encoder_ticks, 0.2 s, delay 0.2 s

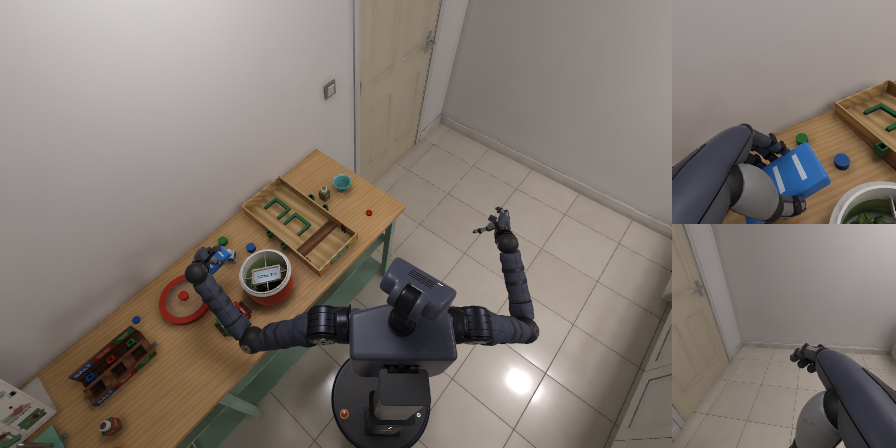R joints 8 47 11 114 33 -67 72, 571 -423 234, 56 37 -74, 65 -75 12, 96, tips 15 -26 115, 21 120 115, 4 120 117, -12 120 113, -28 117 92. L joints -2 52 59 94 54 -93 18, 382 672 270, 30 -27 -91, -71 -70 -3, 51, tips 17 -21 127, 24 -88 128, 2 -87 130, -17 -86 124, -30 -95 107. Torso joints 800. Base. Camera -266 128 1501, 55 5 -84, 2 -100 -5
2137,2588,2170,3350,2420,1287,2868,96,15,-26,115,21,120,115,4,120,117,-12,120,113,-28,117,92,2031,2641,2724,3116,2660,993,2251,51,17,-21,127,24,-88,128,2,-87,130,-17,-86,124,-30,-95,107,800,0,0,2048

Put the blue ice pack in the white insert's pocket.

2136,2588,2170,3349,2420,1288,2867,96,15,-26,115,21,119,116,4,120,117,-13,120,113,-28,117,92,1991,2557,2712,3246,2722,978,2153,36,15,-38,124,24,-83,128,3,-81,130,-18,-79,124,-28,-96,107,800,0,0,2048
